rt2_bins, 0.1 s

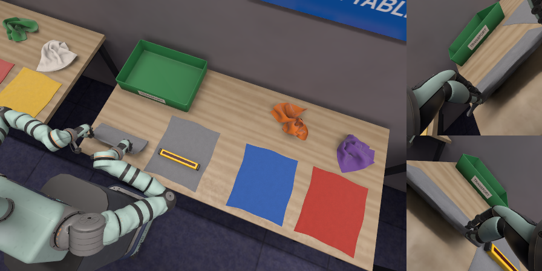R 387 -105 92, 0 0 -100, 100 0 0, 0, tips 13 34 105, 23 42 105, 4 41 105. L 384 95 90, 0 0 -100, -100 1 0, 0, tips 11 -33 106, 17 -43 106, 4 -42 106. Base. Camera 242 -551 1122, 32 13 -94, 37 -93 0

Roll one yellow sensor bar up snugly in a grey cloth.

0 124 128 125 128 128 126 255 128 128 128 128 128 128 128 128 128 124 127 125 128 128 130 255 128 128 128 128 128 128 128 128 128 128 128 128
